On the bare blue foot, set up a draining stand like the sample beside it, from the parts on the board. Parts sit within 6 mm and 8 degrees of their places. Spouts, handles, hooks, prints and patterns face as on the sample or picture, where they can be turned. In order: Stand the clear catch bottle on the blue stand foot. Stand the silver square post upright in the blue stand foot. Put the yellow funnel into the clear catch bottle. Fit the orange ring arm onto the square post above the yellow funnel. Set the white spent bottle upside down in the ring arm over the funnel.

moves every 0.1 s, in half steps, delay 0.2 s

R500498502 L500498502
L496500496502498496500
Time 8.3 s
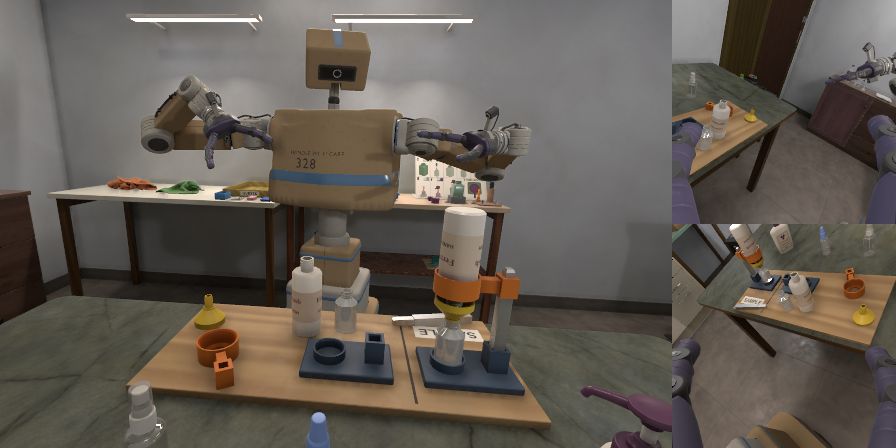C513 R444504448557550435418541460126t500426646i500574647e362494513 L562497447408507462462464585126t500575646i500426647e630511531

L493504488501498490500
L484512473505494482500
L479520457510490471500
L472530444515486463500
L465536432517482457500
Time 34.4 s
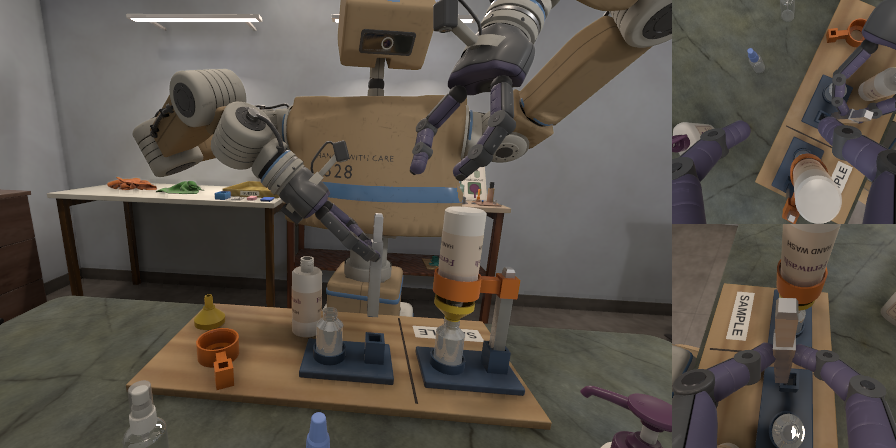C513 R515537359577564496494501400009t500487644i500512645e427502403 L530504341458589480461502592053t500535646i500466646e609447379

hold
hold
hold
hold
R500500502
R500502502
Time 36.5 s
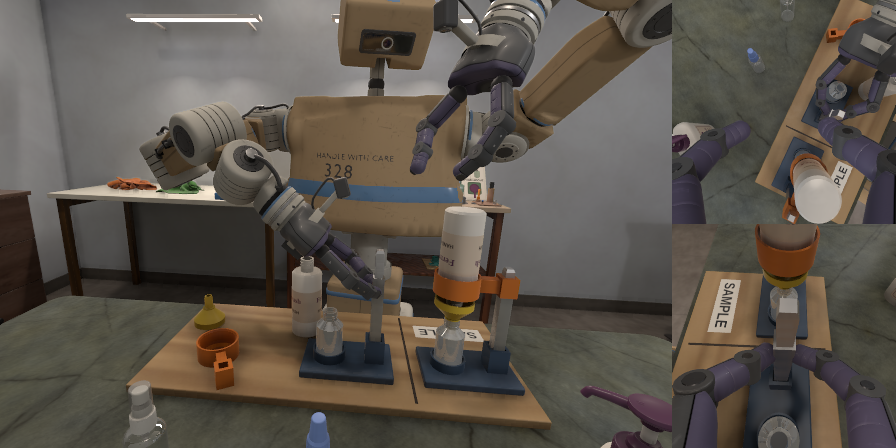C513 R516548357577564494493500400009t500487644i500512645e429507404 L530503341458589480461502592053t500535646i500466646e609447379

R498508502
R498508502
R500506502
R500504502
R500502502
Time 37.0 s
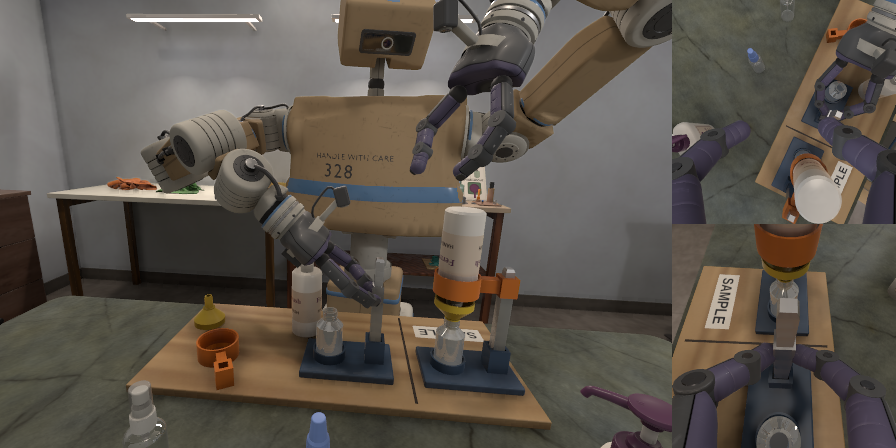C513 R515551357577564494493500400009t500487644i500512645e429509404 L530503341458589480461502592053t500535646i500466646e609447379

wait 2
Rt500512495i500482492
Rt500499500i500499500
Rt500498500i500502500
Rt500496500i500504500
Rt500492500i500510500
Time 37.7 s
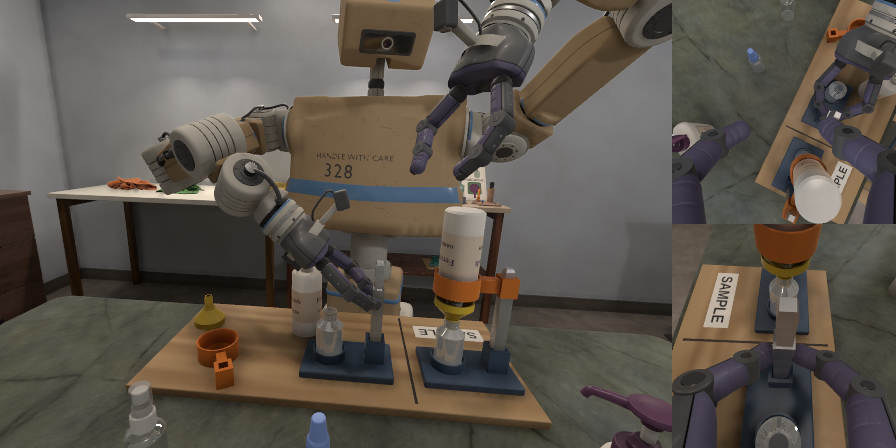C513 R515551357577564494493500400013t500484645i500514645e429509404 L530503341458589480461502592053t500535646i500466646e609447379

Rt500490501i500511501
Rt500493501
Ri500504501
hold
hold
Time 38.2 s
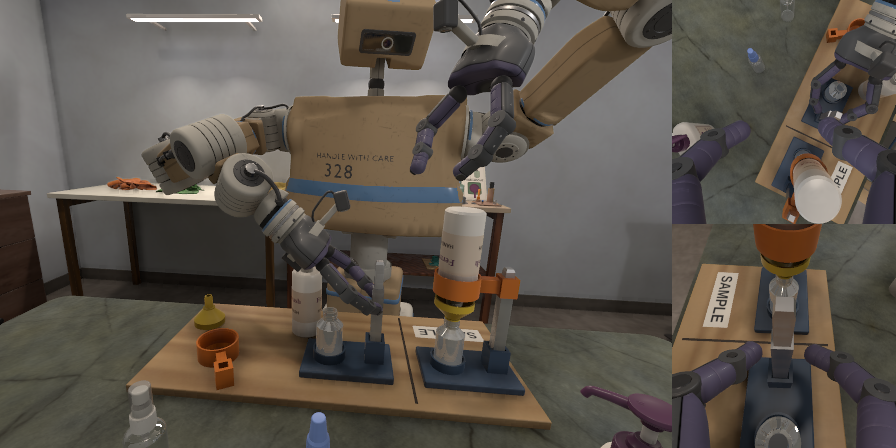C513 R516551357577564494493500400034t500474646i500525646e429509404 L530503341458589480461502592053t500535646i500466646e609447379

R494492504
R486484505
R476474506
R466466506
R451460509
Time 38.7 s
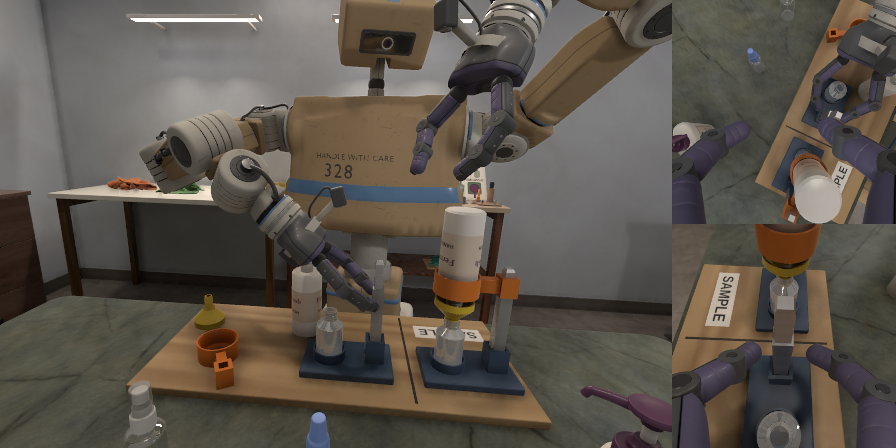C513 R513549357577564494493499400034t500474646i500525646e427508405 L530503341458589480461502592053t500535646i500466646e609447379

R439458514
R425466521t500505499i500492498
R414474528t500500501i500499500e438480532
R404486535t500507498i500489497e429480545
R401498541t500499501i500502501e427480553
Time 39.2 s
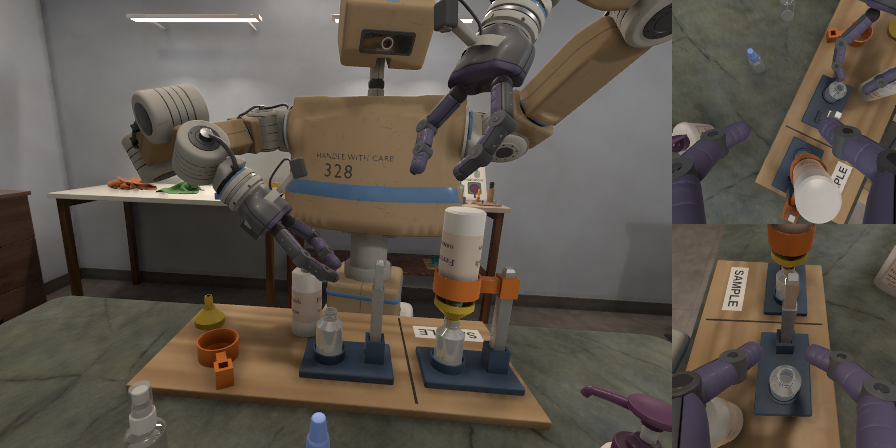C513 R496540361577564494492499400028t500477645i500521645e414504411 L530504341458589480461502592053t500535646i500466646e609447379

R401506545502500502500i500503501
R399510545t500497501
R397516547502504506500e444488566
R403518547503510512500e449480570
R403522549505516518500e455482571
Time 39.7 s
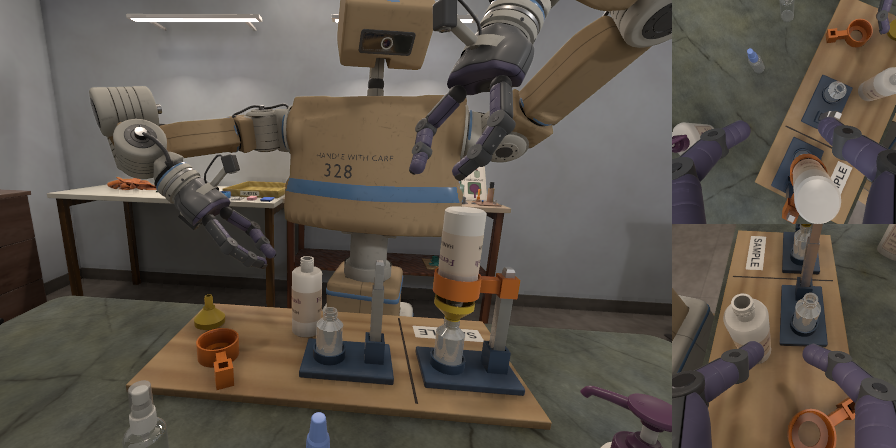C513 R469542372575565493491500400031t500476646i500523646e396501428 L530503341458589480461502592053t500535646i500466646e609447379

R405526549505520520500e461486571
R413532544505522520500
R423536541505524520500
R442534532503520518500
R459528523503514514500
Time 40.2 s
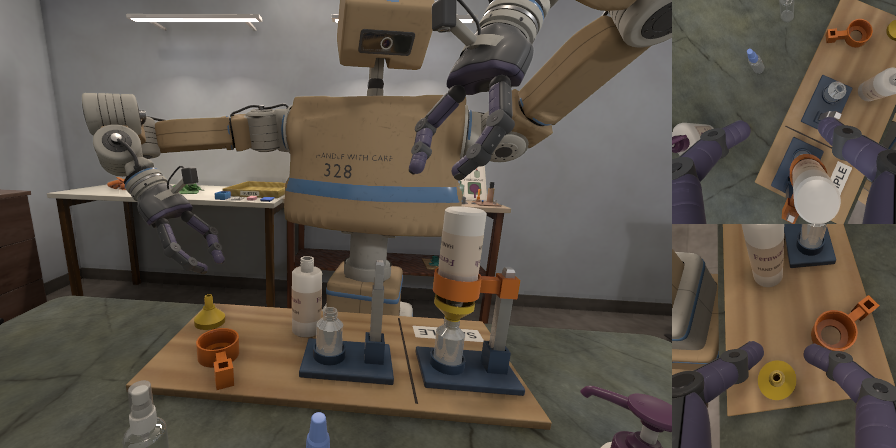C513 R445551384562577483472501404031t500476646i500523646e385498447 L529503341458589480461502592053t500535646i500466646e609447379

R479516513503508508500
hold
R502498502
hold
hold
hold
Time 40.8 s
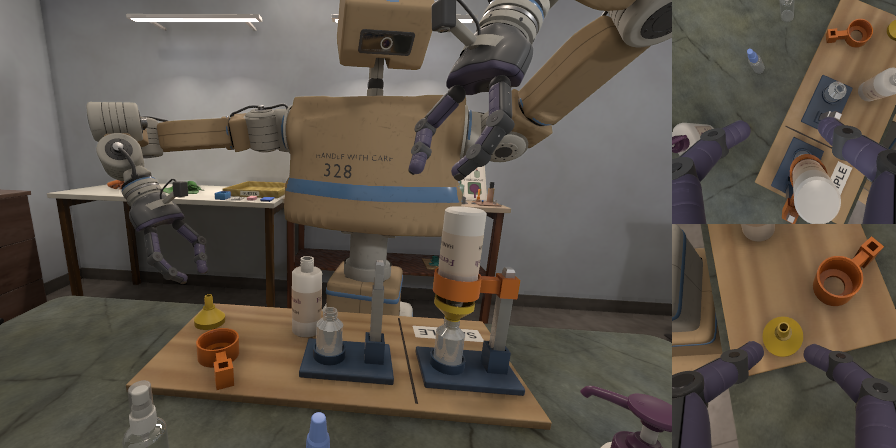C513 R439555387555581480466500406031t500476646i500523646e384498452 L529503341458589480461502592053t500535646i500466646e609447379

R504496500
R506498500
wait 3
R504500502
R506504502
R510510499
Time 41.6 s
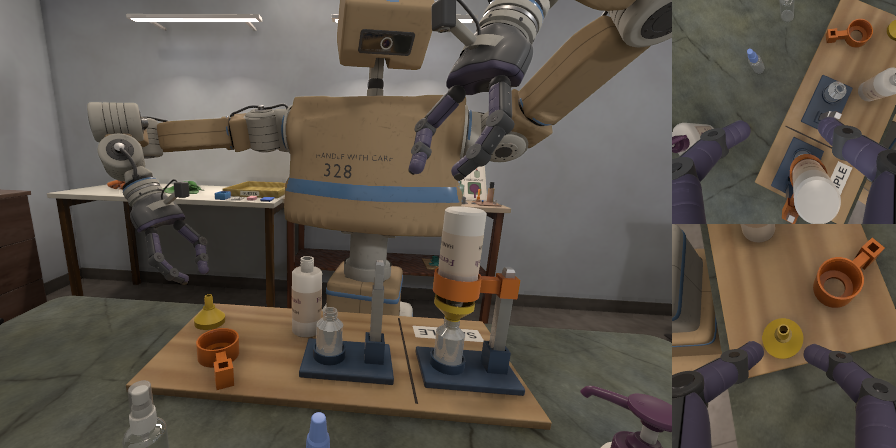C513 R439555386555581480466500406031t500476646i500523646e384498452 L529503341458589480461502592053t500535646i500466646e609447379

R514516497
R518524497
R520528495
R520530495
R518526495498500502500t500505500i500496500
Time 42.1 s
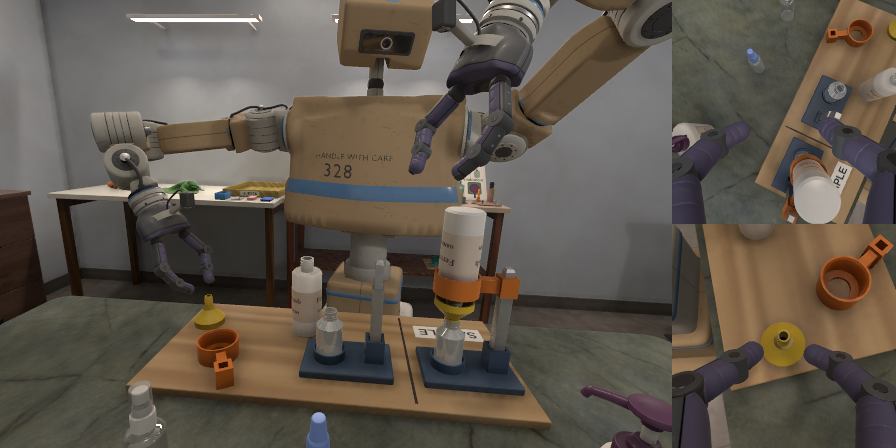C513 R443561385555581480466501406031t500476646i500523646e385501450 L529503341458589480461502592053t500535646i500466646e609447379

R518520497
R514516497t500505500i500496500
R508508499t500505500i500496500
Ri500496500
Rt500501500i500498500
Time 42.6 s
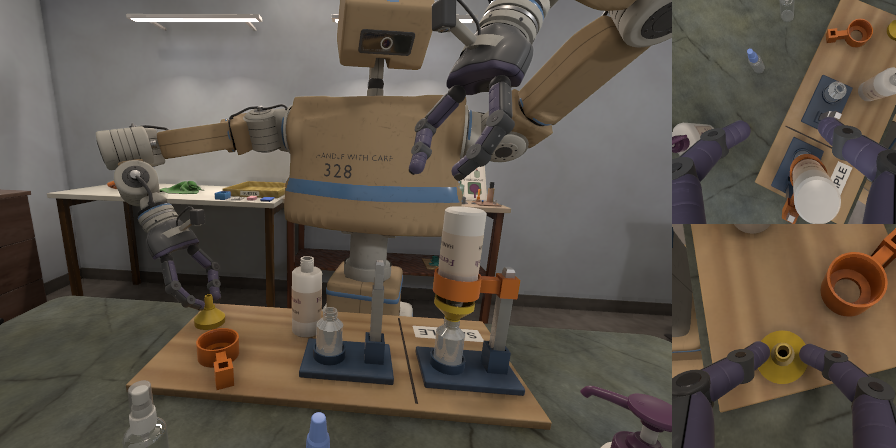C513 R446567384555581480466500406020t500482646i500519646e386504448 L529503341458589480461502592053t500535646i500466646e609447379

Rt500503499i500495499
Rt500505500i500496500
Rt500504500i500496500
Rt500501501i500500501
Rt500502499i500495498
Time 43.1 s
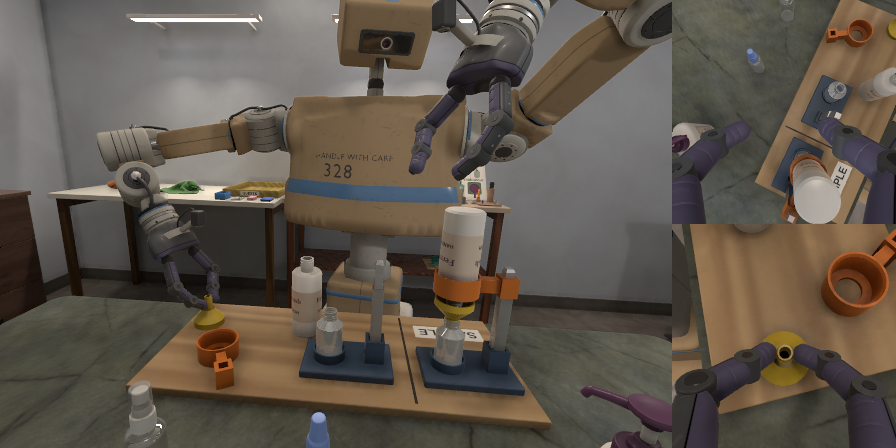C513 R446567384555581480466500406011t500487646i500514646e386504448 L529503341458589480461502592053t500535646i500466646e609447379

Rt500506497i500490496
Rt500509496i500486494
Rt500508496
Rt500509497i500486495
hold
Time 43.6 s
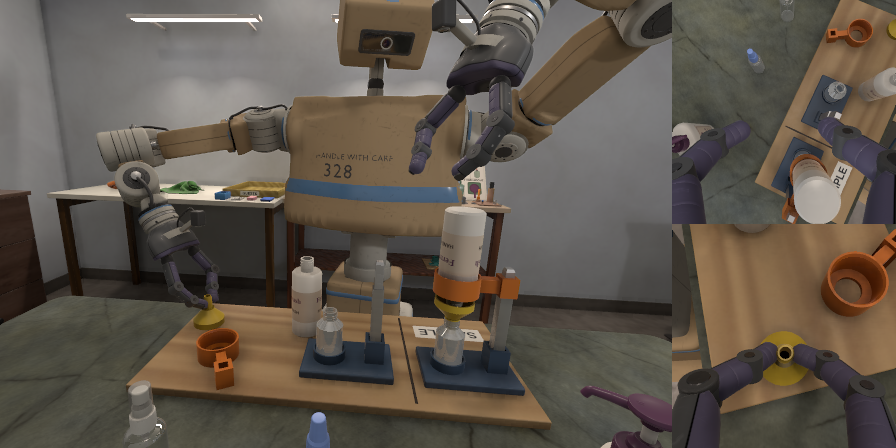C513 R446567384555581480466500406008t500488645i500513646e386504448 L529503341458589480461502592053t500535646i500466646e609447379

hold
R502492502498498500500t500509496 L497500508504496506500t500506500i500494500
R502486502496496498500 L491502515509490511500t500510500i500490500
R506474502488488499500 L484506525515482519500
R510466499480478497500 L476510536522474527500
